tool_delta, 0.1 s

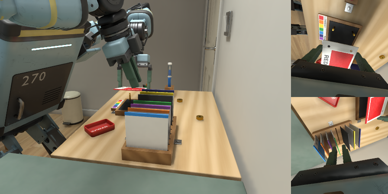R -29 135 518, 30 94 18, 19 -25 95, 17. L -48 220 761, -4 97 -22, 98 0 -20, 103. Base. Camera 320, -1 33 94, 100 2 0

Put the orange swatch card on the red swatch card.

R482468509515500496500 L505500511500514500490
